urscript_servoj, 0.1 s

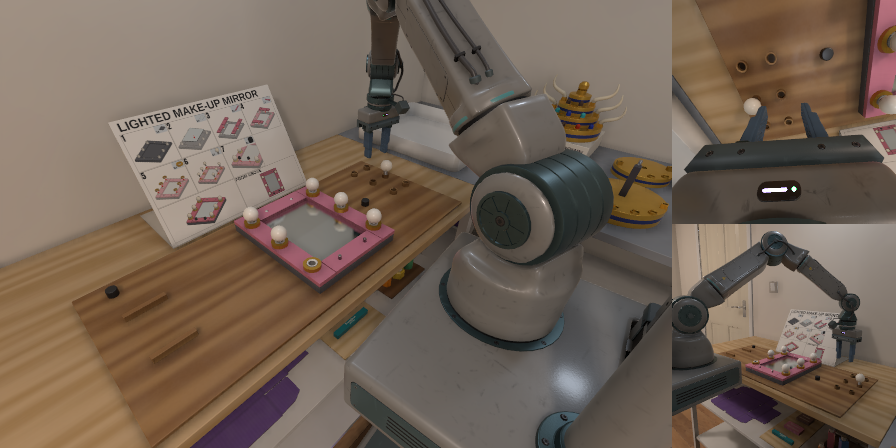R joints 20 49 -28 87 28 51 -44, 517 -362 121, 1 0 -100, 23 97 1, 48. Torso joints 541. Base. Camera 19 410 534, 52 -62 -59, -77 -64 0
servoj([0.3549, 0.8518, -0.4928, 1.5131, 0.4832, 0.8960, -0.7764])
rq_move(143)
set_torso([0.541])
set_base([0.000, 0.000, 0.0000])

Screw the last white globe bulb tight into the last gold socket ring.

servoj([0.5054, 0.9038, -0.3746, 1.3695, 0.3763, 0.9291, -1.1890])
set_base([0.000, 0.000, -0.0001])
